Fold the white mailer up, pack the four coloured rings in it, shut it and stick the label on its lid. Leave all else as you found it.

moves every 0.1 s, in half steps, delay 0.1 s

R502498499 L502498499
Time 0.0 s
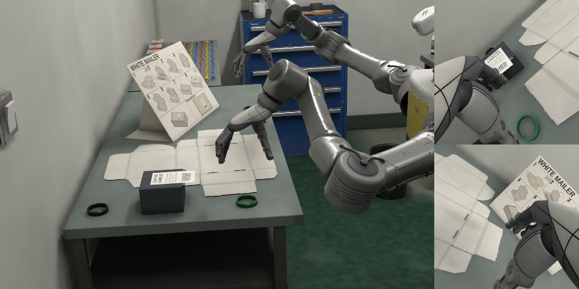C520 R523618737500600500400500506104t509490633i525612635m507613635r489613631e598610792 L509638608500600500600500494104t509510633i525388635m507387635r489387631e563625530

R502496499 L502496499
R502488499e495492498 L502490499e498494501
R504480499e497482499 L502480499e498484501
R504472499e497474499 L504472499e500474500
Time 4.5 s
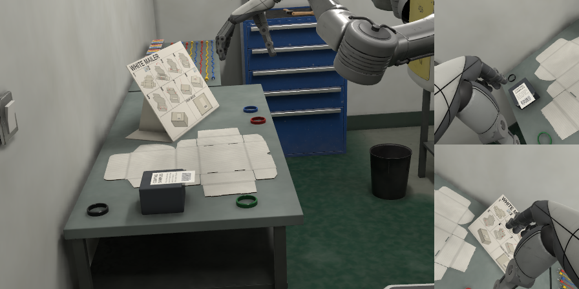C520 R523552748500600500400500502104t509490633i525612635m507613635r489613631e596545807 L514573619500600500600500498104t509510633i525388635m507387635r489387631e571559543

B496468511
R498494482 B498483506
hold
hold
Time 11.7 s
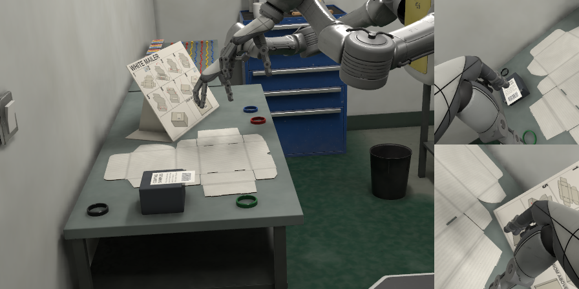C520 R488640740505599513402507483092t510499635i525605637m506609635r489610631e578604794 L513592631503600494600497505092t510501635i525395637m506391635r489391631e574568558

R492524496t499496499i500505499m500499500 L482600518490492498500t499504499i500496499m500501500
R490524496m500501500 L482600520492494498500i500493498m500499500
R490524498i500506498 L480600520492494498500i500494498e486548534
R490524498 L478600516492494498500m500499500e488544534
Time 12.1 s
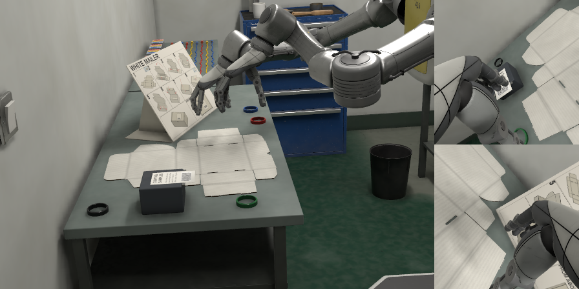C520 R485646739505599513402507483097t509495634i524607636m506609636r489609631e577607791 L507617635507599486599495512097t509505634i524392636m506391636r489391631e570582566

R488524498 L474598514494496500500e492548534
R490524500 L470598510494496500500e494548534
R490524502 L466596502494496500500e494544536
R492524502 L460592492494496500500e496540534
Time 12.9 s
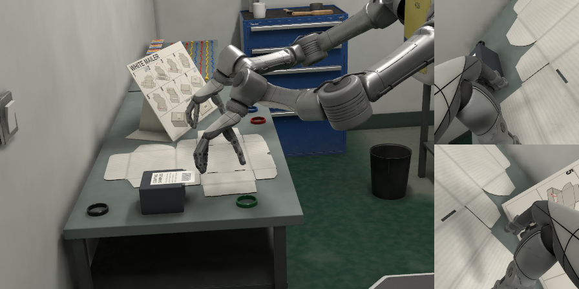C520 R480658740505599513402507483096t509494634i524604637m506609636r489609631e577610787 L491656633512597478598492518096t509506634i524396637m506391636r489391631e568597579

hold
hold
hold
hold
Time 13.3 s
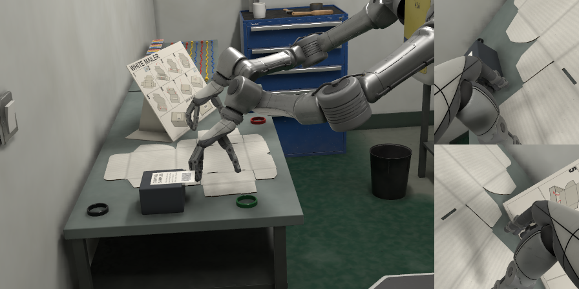C520 R481659740505599513402507483096t509494634i524604637m506609636r489609631e577611787 L489659631512597477598493519096t509506634i524396637m506391636r489391631e567598580

hold
hold
L502496500
R504496500
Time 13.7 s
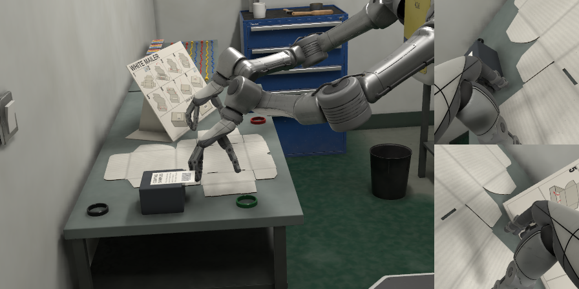C520 R480659740505599513402507483096t509494634i524604637m506609636r489609631e577611787 L488659631512597477598493519096t509506634i524396637m506391636r489391631e567598580

hold
hold
R500518500t500501500i501507498r500499500 L500518498i501493498r500501500
R500536500t501504500i501505498m500496500r500496500 L500536498t501496500i501496498m500504500r500504500
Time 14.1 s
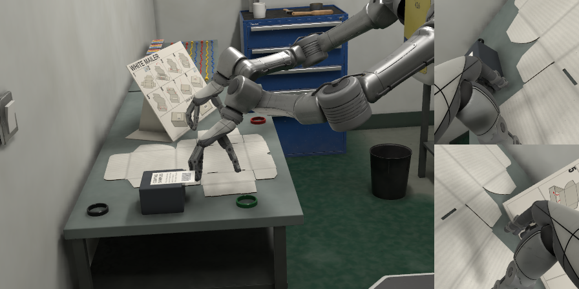C520 R480659740505599513402507483096t509494634i524604637m506609636r489609631e577611787 L488659631511597477598493519096t509506634i524396637m506391636r489391631e567598580

R504532500502498496500t501507500i501500498m500493500r500492500 L506532498504504498500t501493500i501500498m500507500r500508500
R514514500502498494500t502509500i500496499m500490500r500490500 L514514494506508496500t502490500i500505499m500510500r500510500
R532502496502500494500t502510500i500495499m500490500r500489500 L530504490506512494500t502490500i500505499m500510500r500511500
R552498494502500494500t502510500i500492499m500489500r500489500 L546498488504512494500t502490500i500507499m500511500r500510500
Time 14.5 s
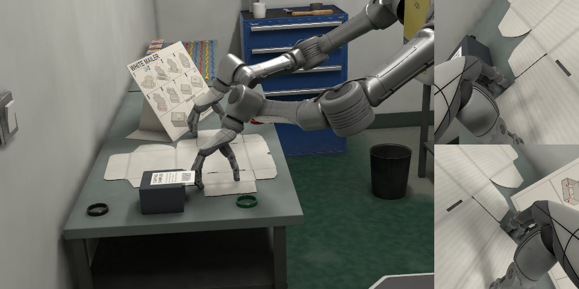C520 R483665740508599514402511482081t511504634i525604635m506599636r489598631e579613786 L491665630513597480599489513081t511496634i525396635m506402636r489402631e570601577

R560498492502498494500t500501500i500499500m500499500r500499500 L552498486504512494500t500499500i500501500m500501500r500502500
R558500492500500492500t500508500i500495501m500498500r500501500e514502518 L552500486504512492500t500492500i500505500m500502499r500501500e520492464
R556500492500500492500t500510500i500494501m500497500r500499500 L550500488504512492500t500491500i500506501m500502500r500502500e518488466
R558500492502500492500t501511500i500491501 L548500488504512492500t500489500i500509501m500504500
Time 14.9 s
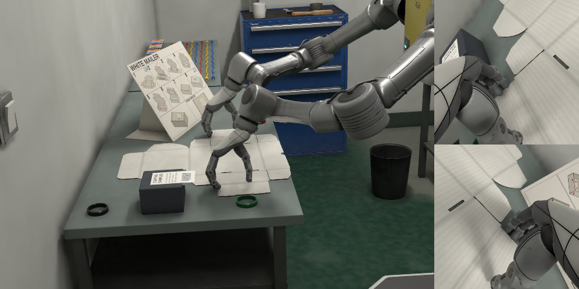C520 R496664738512598515403514482068t512513634i524601636m506594636r489594631e584614792 L502664627515597481599485504068t512487634i525400635m506407635r489406631e576599568

R558500492502500490500t500509499i500491500m500496499r500496500 L550500488504510490500t500491499i500509500m500504500r500504500
R558500492502500490500t500507499i500491500m500495499r500497500 L552500488504510490500t500491499i500510500m500505500r500503500
R558502492502500490500t500507499i500491500m500495500 L552502486504512490500t500491499i500510500m500506500
R558500494502500490500t499492501i501494500m500499501 L550500488504512492500t499508500i500505500m500501500
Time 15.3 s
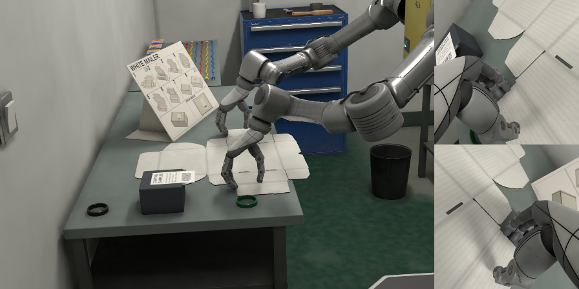C520 R507664737516597516403519482053t514522633i524593636m506589635r489590631e587615794 L511664625518597483598481496051t514478633i525408636m506412635r489410631e580598562

R556500494502498490500t498490501i501495500 L546500490504510492500t498511501i500504500
R552500494500498492500i501495499m500501500 L542500490504510492500
R542500496500500492500 L534500494502508492500
R530494498502498494500 L524494498502506494500t500501500
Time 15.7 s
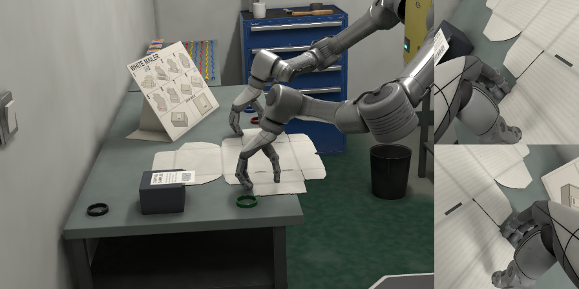C520 R519664735521596516405524482058t512514634i525587635m506589635r489590631e592617798 L521664623522596484596476487059t512487634i525411635m506412635r489411631e586597555

R508464490498494498500 L502460498
R492436480494490502500i500500501 L482424498e478450496
R502448466490482508500i500502501 L472414496502508500500i500499500
R524476452486474512500 L472426490506518502500
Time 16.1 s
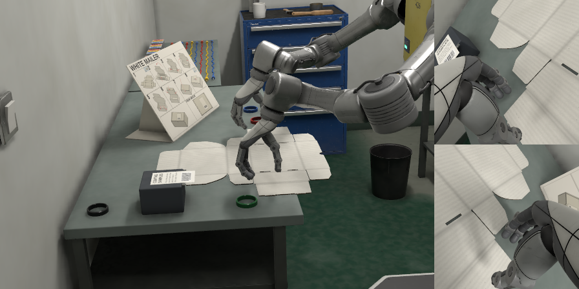C520 R519655732519597515406523476058t512513634i525587635m506589635r489590631e590614798 L520653623522596485596475484059t512487634i525413636m506412635r489411631e585591553

R534490446484470512500 L476448486510526506500
R536494446482470512500e522512508 L482470482510530508500
R536496444482472514500e522514506 L484486480512530508500
R534498446482472514500 L484492482512532508500
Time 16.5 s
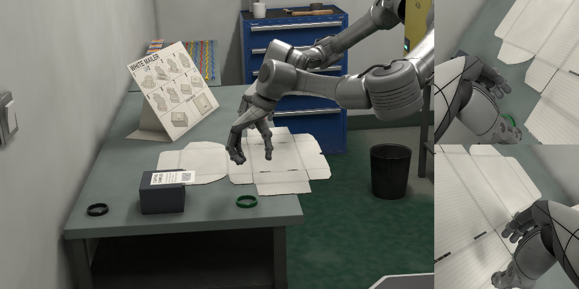C520 R526653720507600506412509453059t512513634i525588636m506589635r489590631e594616800 L514644620515598487591481463059t512487634i525412636m506412635r489411631e586583549

R534498446482470512500 L486494482512532508500
R534498448482470512500 L486494482512530508500
R534498448482472514500 L486494482512530508500
R534498448482472514500 L486494482512530508500
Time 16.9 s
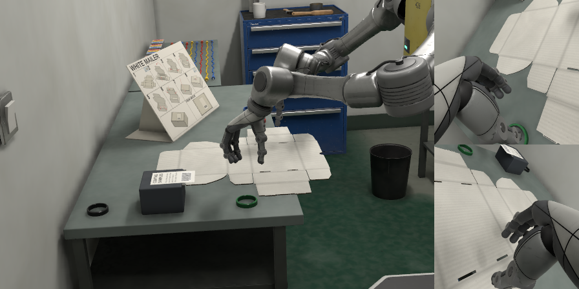C520 R532653707497600494425494434059t512513634i525588636m506589635r489590631e598620801 L510643616507600493580490441059t512487634i525412636m506412635r489411631e591580545

R534498448482470514500 L488496482512532508500
R534498448482470512500 L486496482510532508500
R534498448482472512500 L484494482510530508500
R532498448482472512500 L486494482512530508500
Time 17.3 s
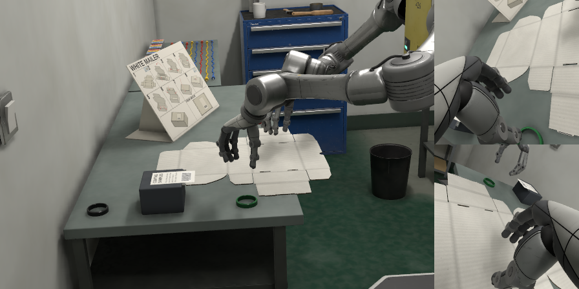C520 R539653695490597479443477421059t512513634i525588636m506589635r489590631e602624800 L506642612500600501564501423059t512487634i525412636m506412635r489411631e593577543

R532498448482470514500 L486494482512532506500
R532502450484472514500 L486494482510532506500
R528522456486476510500 L486496482510532508500
R522540466488482508500 L488496484510530508500
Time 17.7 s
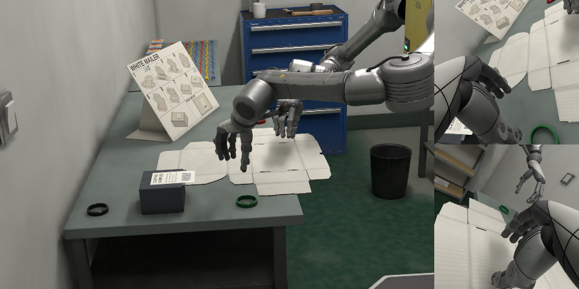C520 R546654682486592464466461414059t512513634i525588636m506589635r489590631e603626798 L502641607496599511541512409059t512487634i525412636m506412635r489411631e591579544

R512530484492490504500 L492496492506518504500
R504510498 L500496498502506502500
hold
R504498502
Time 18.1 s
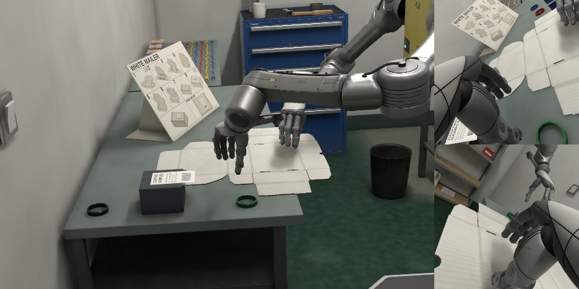C520 R548658679486591460470458414059t512513634i525588636m506589635r489590631e604627797 L501641606494599515533516407059t512487634i525412636m506412635r489411631e590581545

L502498502
hold
L502498504
hold
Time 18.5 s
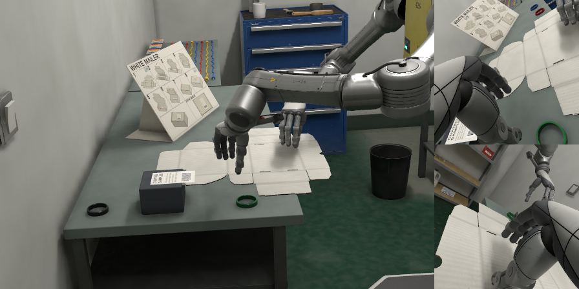C520 R548658679486591460470458414059t512513634i525588636m506589635r489590631e604627797 L501641606494599515533516407059t512487634i525412636m506412635r489411631e590581545

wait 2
Lt500497500i500496500m500499500
Lt504476501i501479497m500487502r500495501
Lt509447494i503459489m500460499r498484500
Lt515423475i503450478m499438485r496459493
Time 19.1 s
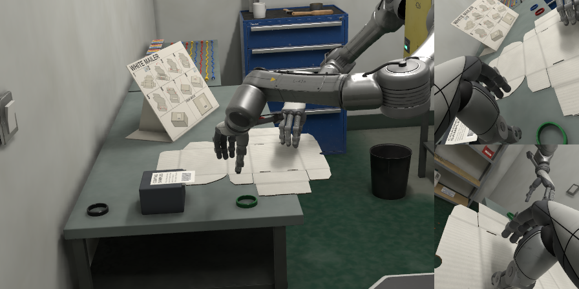C520 R548658679486591460470458414059t512513634i525588636m506589635r489590631e604627797 L501641606494599515533516407057t514474635i525398634m506403637r489408632e590581545

Lt515431465i502460477m498445479r493444478
Lt509461474r494454475
Lt503487489i501490491m499489490
Lt501495496i501493493m500493492r499492492
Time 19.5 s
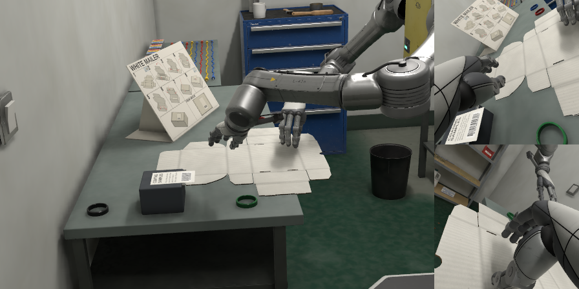C520 R548658679486591460470458414059t512513634i525588636m506589635r489590631e604627797 L501641607494599515533516407037t529400605i528351610m505341617r482349610e590581545

Lt501496496i501495495m500494493r500497497
R502502502 L500514500502502500500
R504510502 L496542498508504502500r500499499e490530516
R504516504 L492560498512506504500
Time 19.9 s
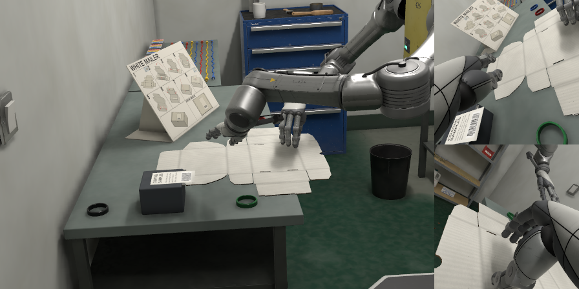C520 R548659679486591460470458414059t512513634i525588636m506589635r489590631e604627797 L501642606495599516532517407040t530396602i529345605m505335610r481344605e590582546

R504516504 L492564498514508504500
R504516502 L492566496512508504500
R504516502 L492566496512508504500
R504518502 L492566496512506504500
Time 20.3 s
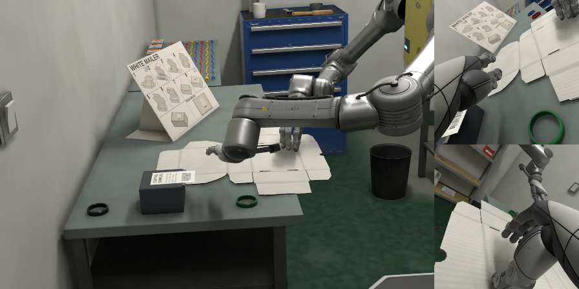C520 R548663680486591460470458414059t512513634i525588636m506589635r489590631e605628797 L498658606493596527525528407039t530395601i529345605m505335610r481344605e587596554

R504518500 L490566496512506504500
R504516500 L494550498508506504500
Rt500498500 L500520502504502502500
L500502516502502500500e484500518
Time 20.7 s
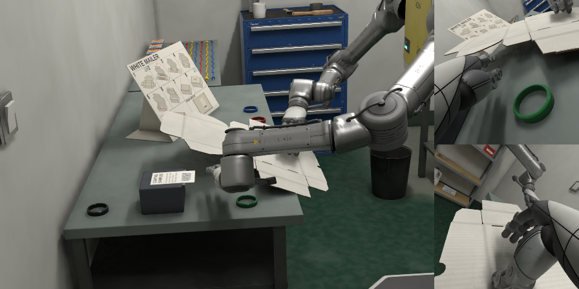C520 R548666680487591460470458414058t513514634i525588636m506589635r489590631e606629797 L496670605492593535521536409039t530395601i529345605m505335610r481344605e584604561

L496502542502506500500e472500532
Rt500498500 L489504564504510502500
L489506570506510502500
Rt500497500 L489504568506510500500
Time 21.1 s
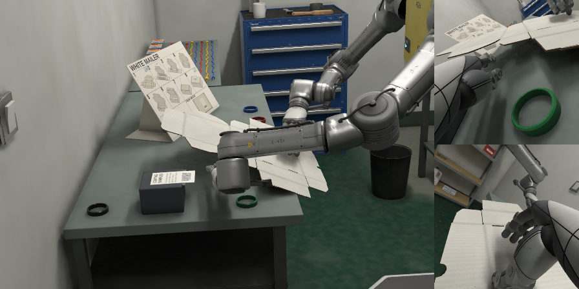C520 R549666680486591460470458414058t513514634i525588636m506589635r489590631e606629797 L495672615493592539515539409039t530395601i529345605m505335610r481344605e579606569

L489504568506510500500
L491506568506510502500
L491506568506510502500
R500498500t499496500 L494504554504508500500
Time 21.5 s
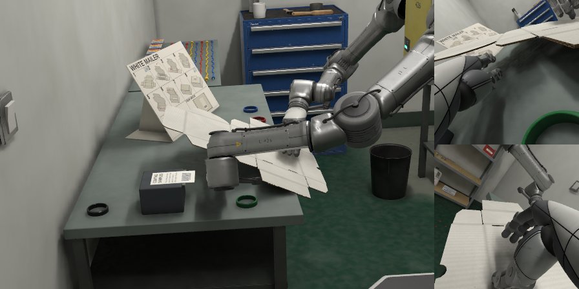C520 R549666680487591460470458414058t513514634i525588636m506589635r489590631e606629797 L492673628496590543509543410039t530395601i529345605m505335610r481344605e574607578

R500494500 L498498526
R502492500
R502490500
R502490500t500499500
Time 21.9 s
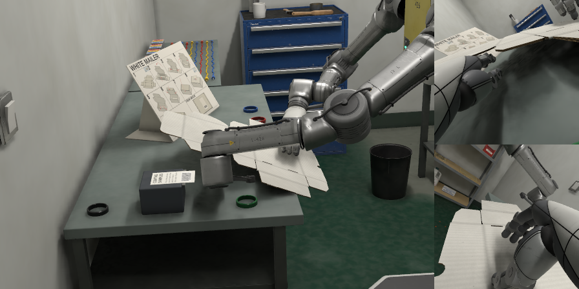C520 R548665680487591460470458414061t512512634i525588636m506589635r489590631e606629797 L491674635498589545506545411039t530395601i529345605m505335610r481344605e570608585

R502490500t500502500 Li500500499
R502480500
R502460500
R498454502504500506500t500501500 Li499500500
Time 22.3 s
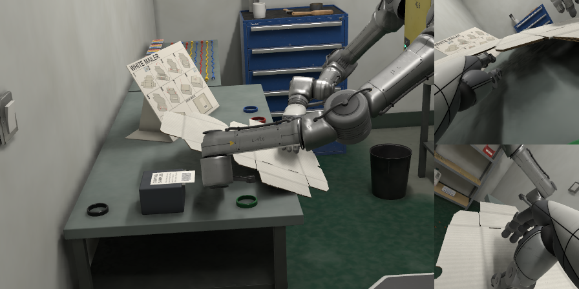C520 R548661680486591460470458414060t512512634i525588636m506589635r489590631e605627798 L491674635497589545506545411039t530395601i529345604m505335610r481344605e570608585

R488464506512496516500t500501500 Li500501501
R482480508518492522500
R478494508520490524500
R478500510520490526500 Li500500501
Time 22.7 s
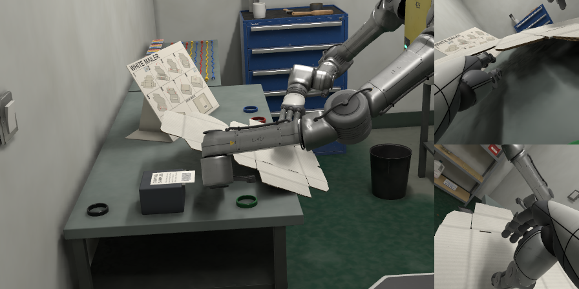C520 R545655681476592468478463410060t512513634i525588636m506589635r489590631e600624798 L491674635497589545506545411039t530395601i529346605m505335610r481344605e570608585

R480502510520492526500 Li500500501
R480502510520492526500 Li500499500
R480502510520490526500 Li500499499
R478502510520490526500 Li500498498
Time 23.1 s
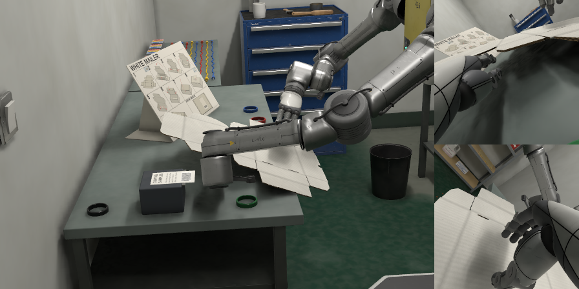C520 R539656684460589480491475404060t512513634i525588636m506589635r489590631e596621797 L491674635497589545506545411039t530395601i529345606m505335610r481344605e570608585

R480504510520492526500 Li500501501
R482512508518492524500 Li499500500
R484524508516494520500 Li499501501
R490534506510496514500
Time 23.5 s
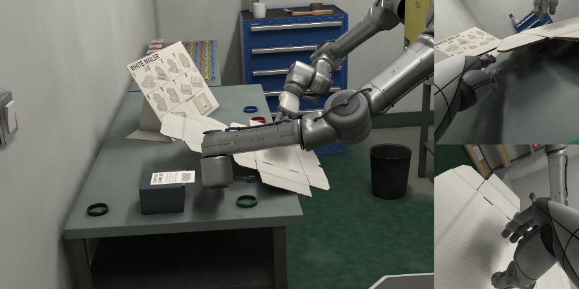C520 R533658686445583489501488401060t512513634i525588636m506589635r489590631e594621796 L491674635497589545506545411039t530395601i528346606m505335610r481344605e570608585

R498534502504498506500 Li500500499
R502530500
R504532502 Li501498497
R506530502 Li501497496
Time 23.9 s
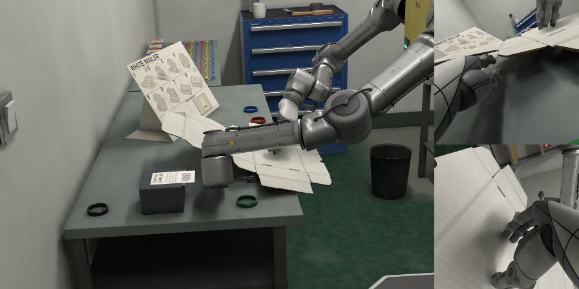C520 R532663687440580491503492400060t512512634i525588636m506589635r489590631e595623795 L491674635497589545506545411038t530395601i528347607m505335610r481344605e570608585

R506524502
Ri501501500 Li501497496
Rt500502500i502501500 Li501497496
hold
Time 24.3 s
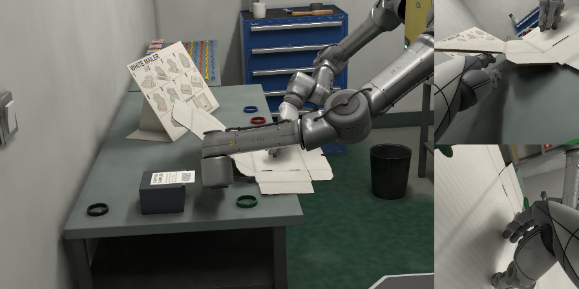C520 R532665687440580491504492400060t512512634i523588635m506589635r489590631e596624795 L491674635497589545506545411039t530395601i528346605m505335610r481344605e570608585

hold
R506514502500500496500i503501500 L522482504502502502500i501498498e514498468
R510514502500498496500 L540468506502506504500
R510512502500498498500t500502500 L544466506494510510500
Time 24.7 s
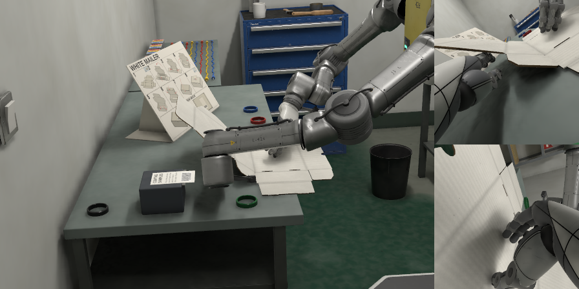C520 R532666687441580491504492400060t512513634i523589635m506589635r489590631e596624795 L492673636497589545505545411040t530395601i528345603m505335610r481344605e572608581

R508510502 L536470510486512518500i502500500
Ri503501500 L526476510482514522500
L520478508480514522500i502500501
Ri503500501 L518480506478514522500
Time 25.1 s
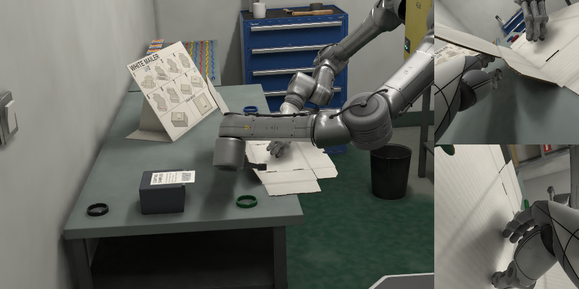C520 R533666687441580490505491401059t512513634i525589635m506589635r489590631e597624795 L499667637490592538493537407040t530395601i528344603m505335610r481344605e578605569

L518482506478514524500i502501501
L518482504480512524500i502502502
L518482504482512526500
L520486504490512528500i503499499
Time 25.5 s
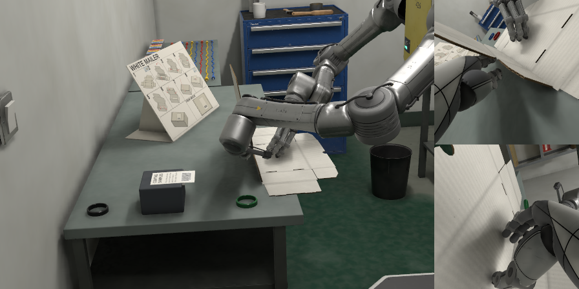C520 R533665687441580489505491401059t513514634i525589635m506589635r489590631e597624796 L503663637476594522478517404039t530395601i528346606m505335610r481344605e581599561

Rt500501500 L524490506496514530500i503499498e522496474
Rt500499500 L524496506500516530500i504498498e526502476
Ri502499500 L524500506502514528500i504499498
L516500504500510518500i505499498
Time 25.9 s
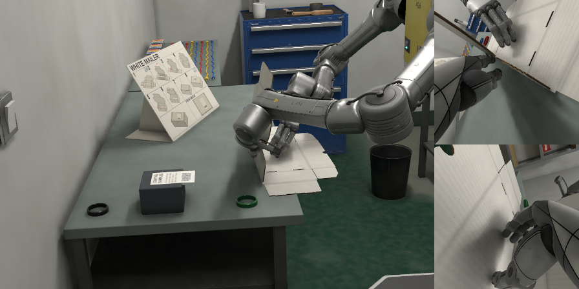C520 R533665687441580489505490401059t513514634i525589636m506589635r489590631e597624796 L506661639460589523468509406039t530395601i527345605m505335610r481344605e585598556

hold
Li506498497
L500502498500502502500i506497496
hold
